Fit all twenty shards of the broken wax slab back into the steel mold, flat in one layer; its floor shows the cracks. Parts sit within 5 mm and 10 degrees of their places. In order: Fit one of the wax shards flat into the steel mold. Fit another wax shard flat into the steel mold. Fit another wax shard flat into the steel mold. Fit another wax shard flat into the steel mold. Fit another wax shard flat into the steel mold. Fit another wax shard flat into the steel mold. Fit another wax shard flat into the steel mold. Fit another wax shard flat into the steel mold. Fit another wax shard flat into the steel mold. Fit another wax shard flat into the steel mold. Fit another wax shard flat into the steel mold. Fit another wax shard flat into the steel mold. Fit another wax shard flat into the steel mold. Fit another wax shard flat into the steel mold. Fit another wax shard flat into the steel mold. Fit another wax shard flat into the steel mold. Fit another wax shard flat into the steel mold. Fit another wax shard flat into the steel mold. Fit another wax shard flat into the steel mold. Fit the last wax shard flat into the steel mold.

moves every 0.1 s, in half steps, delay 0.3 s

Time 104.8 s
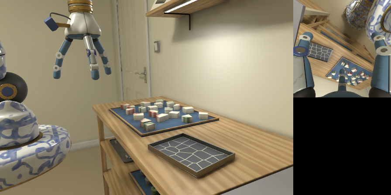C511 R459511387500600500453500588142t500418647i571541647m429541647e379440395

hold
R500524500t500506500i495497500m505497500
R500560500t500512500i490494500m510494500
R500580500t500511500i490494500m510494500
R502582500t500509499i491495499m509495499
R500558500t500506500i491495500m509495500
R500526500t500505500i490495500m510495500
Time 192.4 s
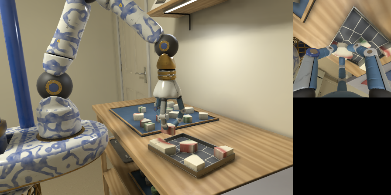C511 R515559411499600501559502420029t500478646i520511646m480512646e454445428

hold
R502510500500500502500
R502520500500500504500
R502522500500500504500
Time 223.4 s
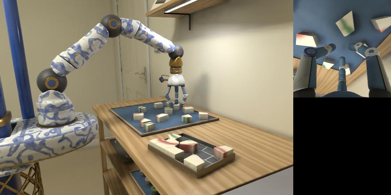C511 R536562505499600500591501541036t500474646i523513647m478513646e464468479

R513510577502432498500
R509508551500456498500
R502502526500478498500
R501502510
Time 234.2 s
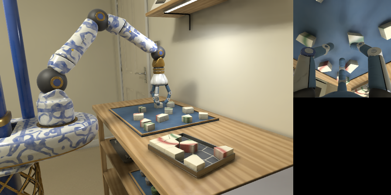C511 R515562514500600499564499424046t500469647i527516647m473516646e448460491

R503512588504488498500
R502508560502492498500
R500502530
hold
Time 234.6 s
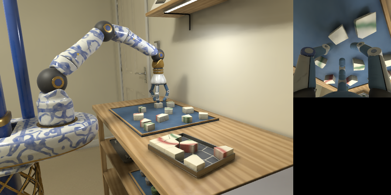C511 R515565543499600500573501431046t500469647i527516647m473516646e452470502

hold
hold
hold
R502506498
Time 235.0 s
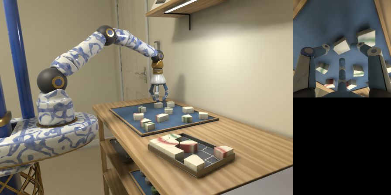C511 R515566549499600500574500433046t500469647i527516647m473516646e453475506

R502514498
R500526500
R500530500
R500522500
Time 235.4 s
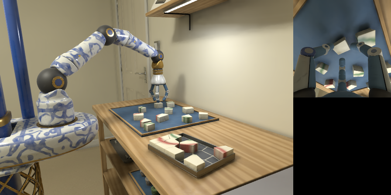C511 R516567548500600500574501433046t500469647i527516647m473516646e453475506

hold
hold
hold
Rt500505500i496498500m504498500
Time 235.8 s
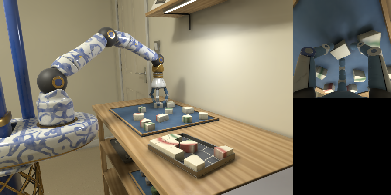C511 R516572549499600500574501433046t500469647i527516647m473516646e454477506

hold
Rt500505500i496498500m504498500
Rt500505500i496498500m504498500
Rt500501500i496498500m499500500
Rt500499500i496497500m499500500
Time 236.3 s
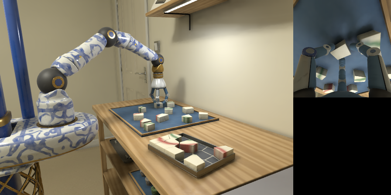C511 R516572549500600500574501433040t500472647i525514647m476514646e454477506

Rt500504499i497498499m504497499
Rt500508497i495497497m510494496
R500494500t500506498m507495498
R500482500
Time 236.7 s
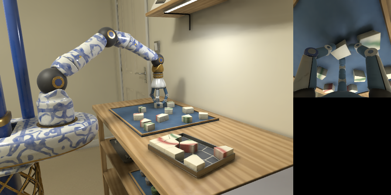C511 R516572549500600500574501433037t500473647i521512647m476514647e454477506

R500466500
R498450500t500505498m506495497
R501452488
R504470466500498500500
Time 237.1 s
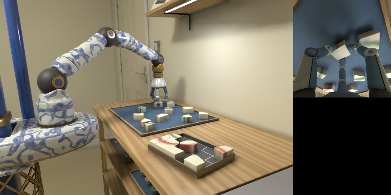C511 R516571549500600500574501433033t500475646i520512646m478514647e453476506

R510482434500496500500t500506498i495497498
R514482403500494502500m507494497
R517478381500492502500
R518478373500490500500t500507498i494497498m508494497
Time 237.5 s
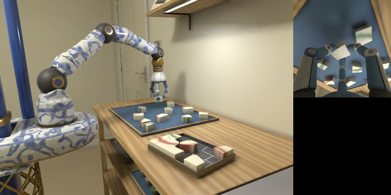C511 R516562546500600501575500434033t500475646i520512645m478514646e452472503

R520482371498490500500
R518490371498490502500
R520496369498492502500
R520498367500492500500
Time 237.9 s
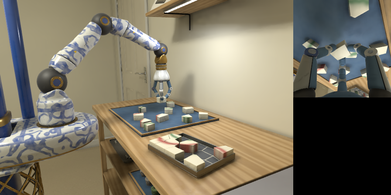C511 R520558523500600501578501438033t500475646i520511645m478514646e451463492

R518500371500490500500
R518500371498490500500
R518500371498492502500
R518498371498492500500
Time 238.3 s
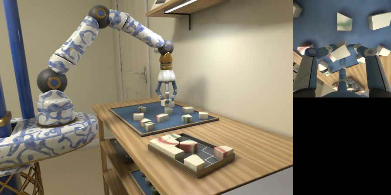C511 R524557496500600501582501443033t500476647i520512646m478514646e452458480

R518500371498492500500
R518500371498490500500
R520504369500490500500
R518508371500492500500
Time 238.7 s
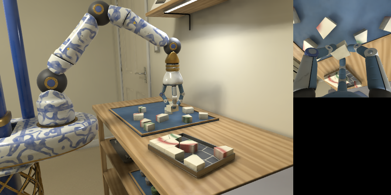C511 R527557472499600501586501448033t500476647i520512646m478514646e455457469

R517508375498492500500
R517508379498492500500
R514508399498492500500
R510506426
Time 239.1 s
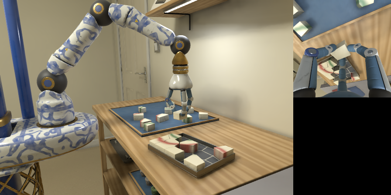C511 R532558442499600501589501455033t500476647i520512646m478514646e460460457

R507502456500496498500
hold
R500498496498500500500
hold
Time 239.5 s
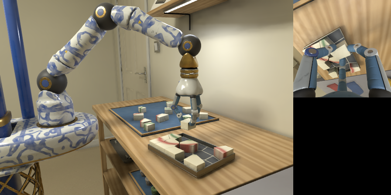C511 R535559421499600500591501460033t500476647i520512646m478514646e465465448

hold
R500512502500502502500
R500522504498504506500
R502524504
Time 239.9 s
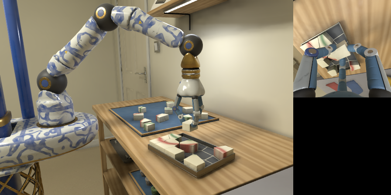C511 R535559418499600500592501460033t500476647i520512646m478514646e466466446

R500518502
hold
R500502500t500507497m508493496
hold
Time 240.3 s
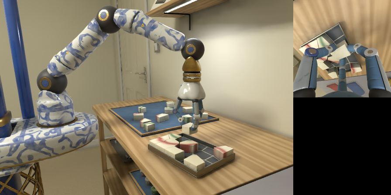C511 R535563419496600499591503459033t500476647i520512646m478514646e468468447

hold
R500500500500500502500i495498499
R502504500
R502508500
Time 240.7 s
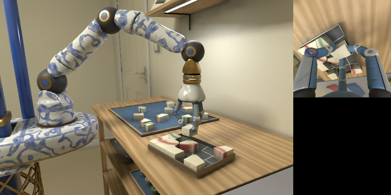C511 R535564419496600499591503459033t500476646i520512646m478514646e468468447

R500510500
R498512498
R496516498
R496518498
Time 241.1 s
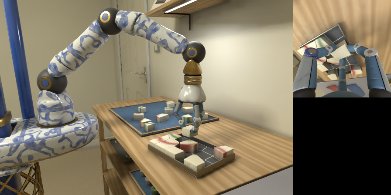C511 R535565419496600499591504459033t500476646i520512646m478514646e469469447

R498516500
R502516502
R502516504
R502512504
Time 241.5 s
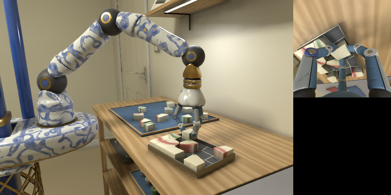C511 R535568419496600499591504459033t500476646i520512646m478514646e469470447

R500506502
hold
hold
R500500500
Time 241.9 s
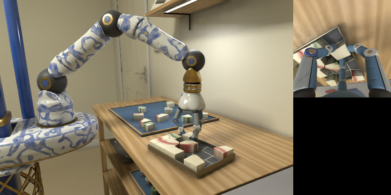C511 R535571419495600499591504459033t500476646i520512646m478514646e470471447

hold
Rt500505498i496498498m506495497
Rt500502499i499499499m502498499
Rt500499500i501500500m499500500
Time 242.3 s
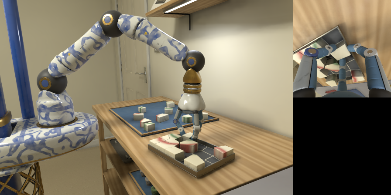C511 R535572419496600499591504459033t500476646i520512646m478514646e471471447

Rt500499500i501501500m499501500
Rt500498500i502501500m499501500
Rt500498500i502502500m498501500
R500500500t500497500i503502500m498501500
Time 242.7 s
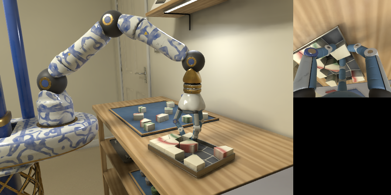C511 R535572419496600499591504459035t500474646i520512646m477515646e471471447

Ri504502500
Rm500499500
R500496500m500499500
R500488500
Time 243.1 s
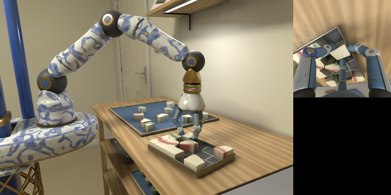C511 R535572419496600499591504459040t500472647i522514646m475516646e471471447

R500472500
R500460500
R500470500
hold
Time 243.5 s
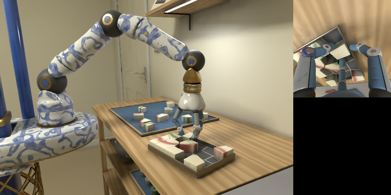C511 R535571419496600499591504459043t500471647i525515646m474515646e470471447

R500498500
hold
R500498504t500497500i503501500m497501500
R505498524500496500500
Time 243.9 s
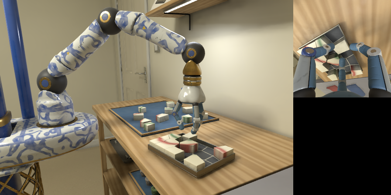C511 R535565419496600499591504459043t500470647i525515646m474515646e469469447

R509494549500492500500
R515490585502486500500t500499500
R519488613502480498500
R522490632502478498500
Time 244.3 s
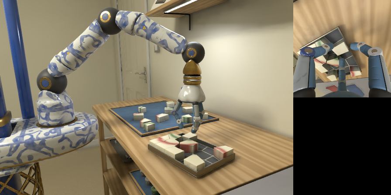C511 R536565422496600499592504460048t500468647i528516646m472516646e469469448

R522492636502476498500
R524496634502476498500
R524498634502476498500
R524500636502476498500
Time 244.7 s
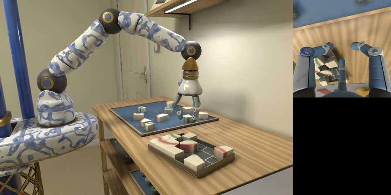C511 R540563446497600499596503474049t500467647i528516646m472516646e468467457

R524500636500476498500
R522502638500476498500
R522506634502478498500
R522512630502478498500
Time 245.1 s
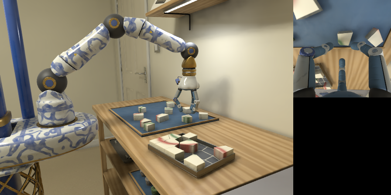C511 R544562470498600500599502489049t500467647i528516646m472516646e469470468

R521518619502480498500
R517516593502484498500
R510510561502488498500
R504504530
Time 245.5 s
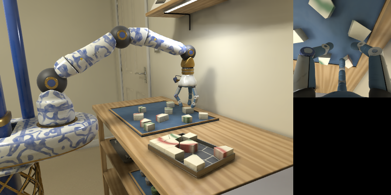C511 R549564499498600500600502505049t500467647i528516646m472516646e473480479

hold
hold
hold
R502506500
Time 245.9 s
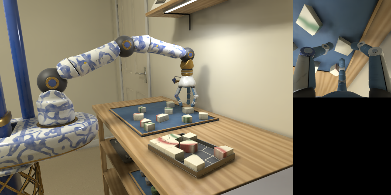C511 R551566513499600500599501514049t500467647i528516646m472516646e476490486

R504514500500500498500
R504522500
R500526500
R500518500
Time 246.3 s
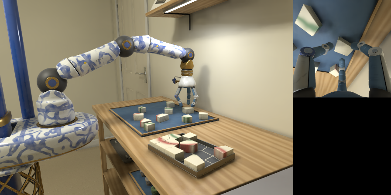C511 R551567513499600500599501514049t500467647i528516646m472516646e476490486

R500508500
hold
hold
R500498500t500503500i498499500m502499500
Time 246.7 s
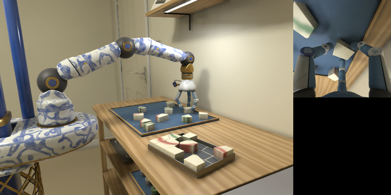C511 R552571513500600500599500514049t500467647i528516646m472516646e476491486

Rt500505500i496498500m504498500
Rt500505500
Rt500505500i496498500m504498500
Rt500505500i496498500m504498500
Rt500501500i499500500m501500500
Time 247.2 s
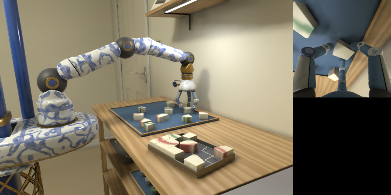C511 R551571513500600500599500514045t500470647i527515646m473515646e476491486

Rt500503498i496498498m505497498
Rt500506497i492496496m509495496
R500498500i492496497
R500488500m508496497
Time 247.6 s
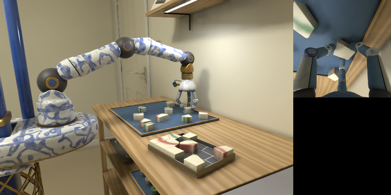C511 R551571513500600500599500514040t500474647i525514647m475514647e476491486

R500474500
R498458500
R498448496
R493458478500496500500
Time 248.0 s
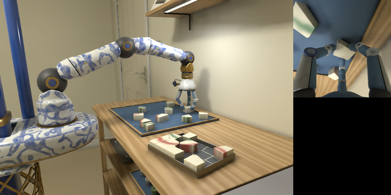C511 R552570513500600500599500514037t500475646i524514646m476514646e476491486

R487474453500492502500
R479476419500488502500
R470472392500484500500
R465476376500480500500
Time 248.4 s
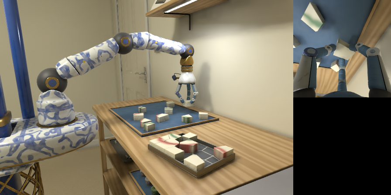C511 R551561510500600501599500516037t500475646i524514646m476514646e475486484

R464486372500480502500
R465494372498480502500
R464498372498480502500
R464498372500480502500
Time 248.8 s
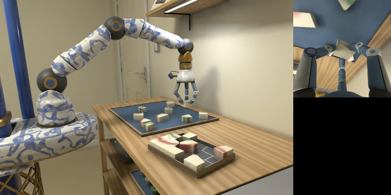C511 R545557488500600501596499528037t500475646i524514646m476514646e469471474

R464500370500480502500
R465502372498480502500t500504499m509497498
R465506374498480502500
R465510378500480502500
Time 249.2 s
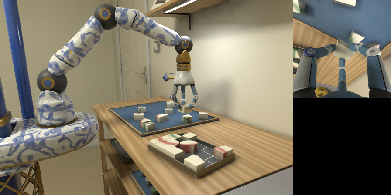C511 R537556461500600501591499542037t500475646i524514646m476514646e463462461

R469512386500482500500
R475510412500486500500
R483506443498492500500
R492502473498496500500
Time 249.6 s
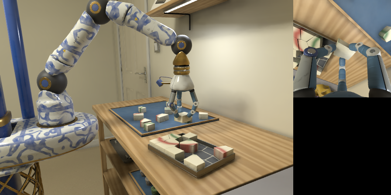C511 R530558435499600501584500555037t500475646i524513646m477514647e459459449

hold
R500500500
Ri491498498m508497497
hold
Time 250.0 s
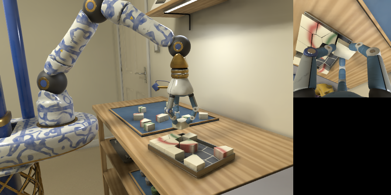C511 R527559425500600501581500559037t500475646i524513646m477514647e457458443

hold
R500510500500500496500
R500520498498502494500
R498522498
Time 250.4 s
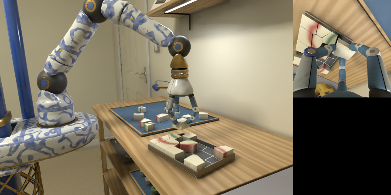C511 R527559425500600501581500559037t500475646i524514646m476514647e458458443

R498516500500500498500
R500508500
hold
R500500500
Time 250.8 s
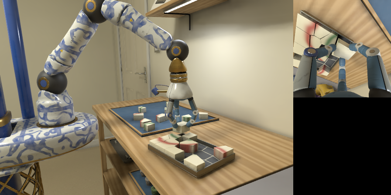C511 R527563425503600500581498559037t500475646i524514646m476514647e458459443

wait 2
R500500500502498498500
R498502500504496498500
R498506498i491496497m509497496
R500510500
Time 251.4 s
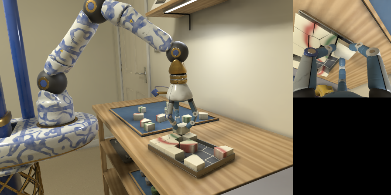C511 R527564425503600500581497559037t500475646i524514646m476514647e458459443

R500514500496500500500
R498516500492500500500
R498514500492500500500
R500510502494500500500
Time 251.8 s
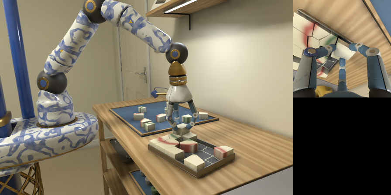C511 R527565424504600502580496560037t500475646i524514646m476514646e458459442

R500506502
hold
hold
hold
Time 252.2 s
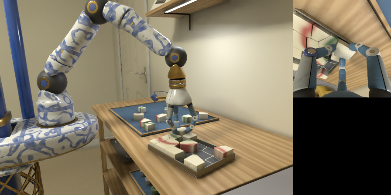C511 R527568424504600497580498560037t500475646i524514646m476514646e459460444

Rt500502500i495498499m505499499
Rt500499500i499500500m501500500
Ri501501500m499500500
Rt500498500i501501500m499501500
Rt500498500i502501500m498501500
Rt500497500
